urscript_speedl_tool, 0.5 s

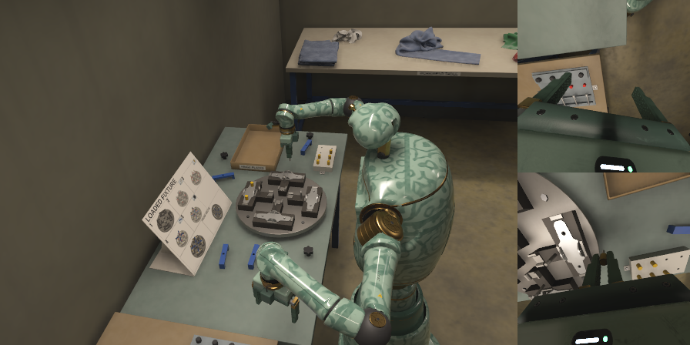R 33 1166 1647, 2 100 0, 25 -1 97, 13. L -48 1081 774, 0 100 0, 83 0 -56, 110. Base. Camera 2126, -6 61 79, 100 9 0

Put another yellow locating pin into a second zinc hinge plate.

speedl(in_tool([0.083, -0.138, 0.020, 0.00, 0.01, 0.00]), a=5) # right
rq_move(255) # right
speedl(in_tool([0.000, 0.000, 0.000, 0.00, 0.00, 0.00]), a=5) # left
rq_move(0) # left
set_base([0.000, 0.000, 0.000])
